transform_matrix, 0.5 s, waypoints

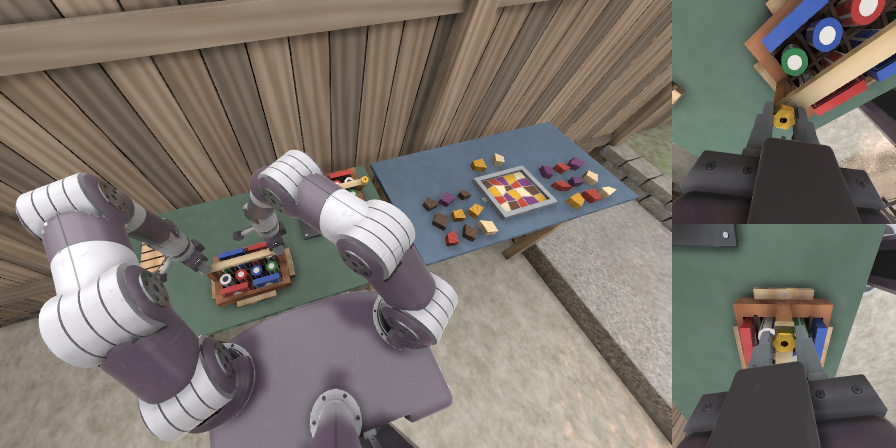R 421 58 154, 0 -1 -100, -98 -20 0, 29. L 421 302 153, 0 0 -100, -75 -66 0, 27. Base. Camera 9 -19 909, 50 -16 -85, -31 -95 0
right matrix: 0.196 -0.981 -0.003 0.421 -0.981 -0.196 -0.005 0.058 0.004 0.004 -1.000 0.154; gripper: 0.029
left matrix: 0.663 -0.748 -0.003 0.421 -0.748 -0.663 -0.004 0.302 0.001 0.005 -1.000 0.153; gripper: 0.027
base: 0.000 0.000 0.000

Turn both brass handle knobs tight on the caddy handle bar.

right matrix: 0.183 -0.983 -0.004 0.420 -0.983 -0.183 -0.007 0.059 0.006 0.005 -1.000 0.154; gripper: 0.040
left matrix: 0.657 -0.754 -0.004 0.421 -0.754 -0.657 -0.004 0.302 0.001 0.006 -1.000 0.153; gripper: 0.043
